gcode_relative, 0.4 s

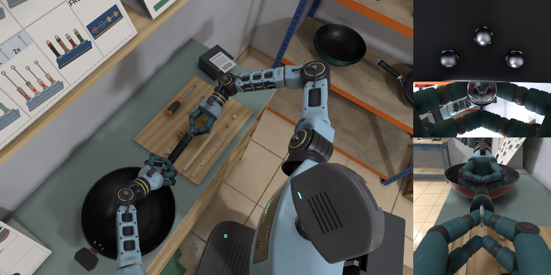R 429 -272 138, 25 92 -31, 97 -25 3, 0, tips 19 -3 129, 19 2 129, -19 6 129, -19 -6 130. L 465 -137 114, -24 -90 -37, 96 -26 0, 19, tips 19 18 108, 19 -18 108, -19 -4 107, -19 4 106. Base. Camera 275 225 1090, 9 -46 -88, -93 -36 9

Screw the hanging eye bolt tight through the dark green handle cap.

T1 G91 G1 X0.0 Y0.0 Z0.0 A0.0 B0.0 C0.0 S34.7
T1 M100 (thumb) 0.0 -15.7 2.4
T1 M100 (index) 0.0 18.1 4.1
T1 M100 (middle) 0.0 17.2 4.0
T1 M100 (ring) 0.0 -17.2 3.9
T2 G91 G1 X-0.1 Y-0.3 Z0.0 A0.0 B0.0 C0.0 S4.4
